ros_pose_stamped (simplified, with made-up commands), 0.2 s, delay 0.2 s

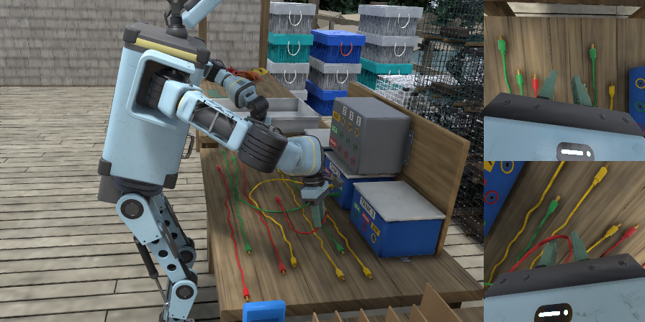R 483 -318 92, 17 -21 -96, -63 -77 6, 27. L 419 411 112, 12 45 -88, 97 -26 0, 30. Base. Camera 72 -1358 738, 14 91 -38, 99 -14 3
right_pose: {position: {x: 0.4828, y: -0.3183, z: 0.0924}, orientation: {x: 0.935, y: -0.329, z: 0.115, w: 0.070}}
right_gripper: {position: 0.0272}
left_pose: {position: {x: 0.4189, y: 0.4110, z: 0.1116}, orientation: {x: -0.769, y: -0.592, z: -0.193, w: 0.145}}
left_gripper: {position: 0.0300}
base: {forward: 0.0000, left: 0.0000, turn_left: 0.000}

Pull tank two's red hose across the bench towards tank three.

right_pose: {position: {x: 0.4444, y: -0.3493, z: 0.0996}, orientation: {x: 0.871, y: -0.457, z: 0.140, w: 0.112}}
right_gripper: {position: 0.0270}
left_pose: {position: {x: 0.4188, y: 0.4108, z: 0.1120}, orientation: {x: -0.769, y: -0.592, z: -0.193, w: 0.145}}
base: {forward: 0.0000, left: -0.0001, turn_left: 0.000}
